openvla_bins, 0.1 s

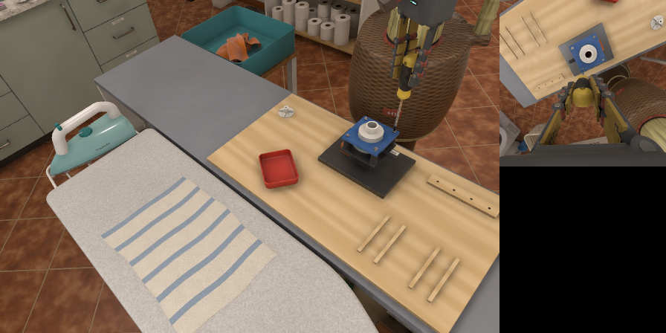R 327 -196 731, 12 65 75, -36 -68 64, 31. Camera 747, -12 -65 -75

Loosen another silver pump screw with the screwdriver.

128 127 129 134 156 162 42
